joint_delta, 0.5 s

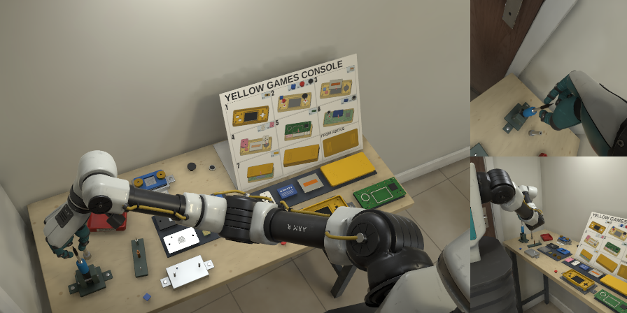R joints 37 36 81 51 -86 -27, 563 -429 981, 0 0 -100, 91 42 0, 5, tips 15 32 124, 16 60 125, 6 43 75, -10 40 66, -21 40 59. Torso joints 381. Base. Camera 361 111 1993, -16 -57 -80, -97 22 4

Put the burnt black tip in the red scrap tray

R500500500500500500495t500508500i500496500m500500500r499500500l500500500 B500500500
